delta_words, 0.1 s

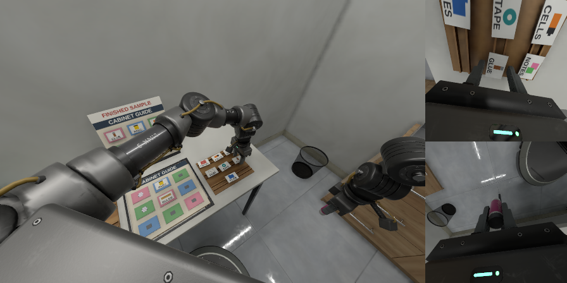R 417 535 174, 0 100 0, -87 0 -48, 25. L 137 618 456, 0 100 0, -45 0 89, 49. Base. Head 16 47. Camera 640, 0 73 68, 100 0 0

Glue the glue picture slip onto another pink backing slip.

R right 0 close 25 L right 0 tipaway 0 close 15 B500500500
